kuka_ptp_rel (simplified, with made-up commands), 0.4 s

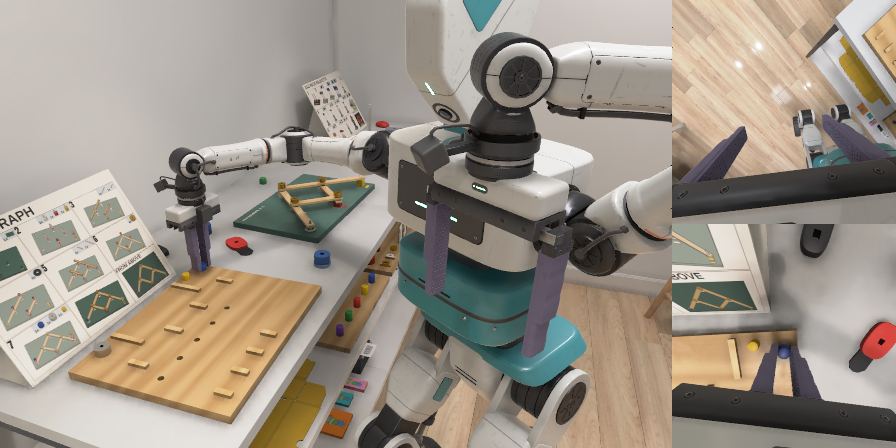R joints 30 80 -26 92 -98 95 73, 396 -530 817, 0 0 -100, -91 -41 0, 20. L joints -9 138 37 105 -39 94 -143, 349 268 1107, 0 0 -100, 0 -100 0, 128. Torso joints 272. Base. Camera 749 570 1442, -51 -74 -43, -82 57 -2

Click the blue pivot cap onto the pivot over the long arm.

R: PTP_REL {A1 4.67, A2 -0.52, A3 1.44, A4 -0.11, A5 0.12, A6 6.10, A7 0.00}
R: GRIP(0.4)
